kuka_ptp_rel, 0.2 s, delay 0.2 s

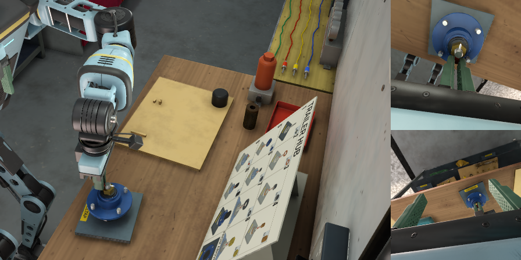R joints 150 43 -79 127 -47 100 -88, 284 -156 331, 0 0 -100, 0 100 0, 110. L joints 120 -5 -92 71 96 -90 -91, 489 -99 126, 0 0 -100, 23 -97 0, 7. Torso joints 424. Base. Camera 889 -693 992, -21 68 -70, 93 36 7

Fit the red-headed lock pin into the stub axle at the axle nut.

R: PTP_REL {A1 0.11, A2 0.08, A3 0.09, A4 0.17, A5 0.14, A6 -0.03, A7 0.12}
L: PTP_REL {A1 0.09, A2 0.05, A3 0.03, A4 0.79, A5 -0.09, A6 0.07, A7 0.60}
L: GRIP(22.1)
